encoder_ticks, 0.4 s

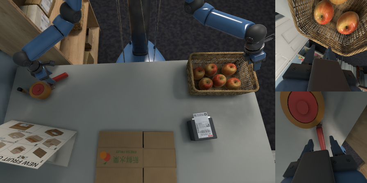R joints 46 23 66 0 -89 17, 424 -568 70, 0 -1 -100, -89 -45 0, 56. L joints 41 9 98 -14 -75 -123, 441 595 175, 24 51 -82, -95 -5 -31, 41. Torso joints 772. Base. Camera 789 -13 879, -30 -2 -95, 3 100 -3
2567,2306,2803,2045,1039,2247,56,2513,2145,3164,1893,1197,649,41,772,0,0,2048

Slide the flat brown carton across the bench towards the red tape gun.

2567,2305,2834,2045,1008,2246,56,2514,2145,3164,1893,1197,648,41,772,0,0,2048
